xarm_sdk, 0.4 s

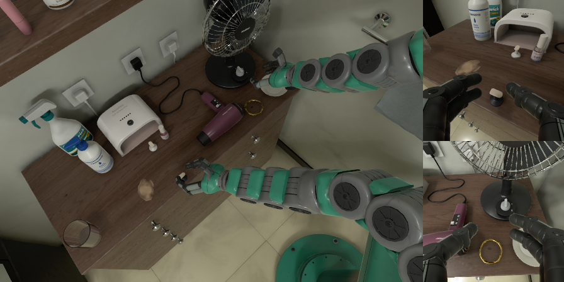R 638 -424 179, 70 -30 -65, -40 -92 0, 44, tips 0 -31 145, 12 30 146, -12 30 146. L 737 -47 78, 88 8 -47, 4 -99 -9, 33, tips 0 26 144, 12 -24 146, -12 -24 146. Camera 497 150 903, 23 -37 -90, -90 -42 -6
right.set_servo_cartesian([637.6, -423.8, 179.1, -179.9, -49.7, -23.5])
right.set_gripper_position(296)
right.move_thumb(0.0, -31.1, 145.5)
right.move_index(11.5, 29.9, 146.4)
right.move_middle(-11.5, 29.9, 146.3)
left.set_servo_cartesian([737.0, -46.6, 78.4, -168.6, -61.3, -7.9])
left.set_gripper_position(222)
left.move_thumb(0.0, 25.8, 144.2)
left.move_index(11.5, -24.2, 145.8)
left.move_middle(-11.5, -24.2, 145.8)

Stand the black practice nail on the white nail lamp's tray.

right.set_servo_cartesian([637.5, -423.9, 179.1, -180.1, -49.7, -23.2])
right.set_gripper_position(294)
right.move_thumb(0.0, -31.0, 145.4)
right.move_index(11.5, 30.1, 146.3)
right.move_middle(-11.5, 30.3, 146.3)
left.set_servo_cartesian([741.7, -46.7, 65.3, -167.7, -63.9, -8.8])
left.set_gripper_position(253)
left.move_thumb(0.0, 28.0, 145.6)
left.move_index(11.5, -26.4, 147.1)
left.move_middle(-11.5, -26.4, 147.1)
